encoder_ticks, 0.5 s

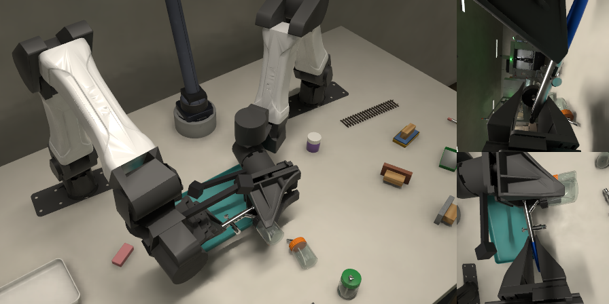R joints 10 15 104 67 61 98, 354 -127 93, -17 47 -87, 99 4 -17, 10. L joints 59 31 136 -75 141 87, 399 -61 99, 99 -14 -2, -1 7 -100, 32. Camera 775 -341 739, -62 35 -70, 49 87 -1
2158,2220,3228,2806,2738,3165,10,2720,2398,3596,1194,3655,3043,32

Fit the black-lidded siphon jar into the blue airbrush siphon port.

2158,2220,3228,2806,2738,3165,0,2722,2398,3604,1185,3663,3043,56
